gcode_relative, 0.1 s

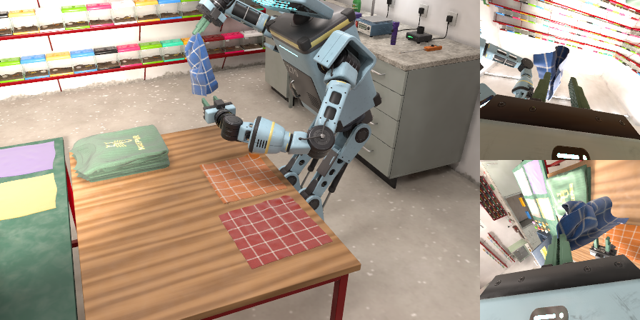R 535 -53 1249, 71 14 -69, -70 0 -72, 3. L 542 100 1028, 6 -99 13, 100 6 0, 36. Base. Camera 998 1635 1693, -30 -81 -50, -93 36 -2

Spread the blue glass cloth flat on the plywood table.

T1 G91 G1 X0.0 Y0.0 Z0.0 A0.0 B0.0 C0.0 S0.0
T2 G91 G1 X0.4 Y-2.5 Z-0.1 A-0.3 B-0.1 C-0.2 S35.8
